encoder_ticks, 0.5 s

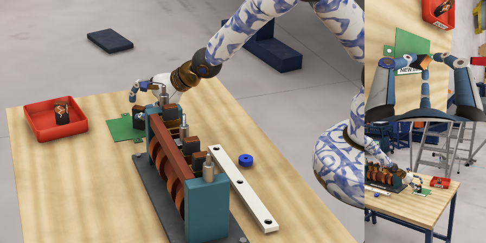R joints -4 36 -32 113 15 -11 71, 591 -288 67, 55 -52 -65, -35 -85 38, 40, tips 0 -28 146, 24 14 147, -25 14 147. Torso joints 496. Camera 897 1100 832, -25 -83 -50, -95 30 -1
2006,2453,1687,3338,2224,1928,2855,40,0,-28,146,24,14,147,-25,14,147,496

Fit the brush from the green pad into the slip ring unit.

2020,2464,1699,3328,2220,1923,2858,28,0,-21,146,17,10,147,-17,10,147,496
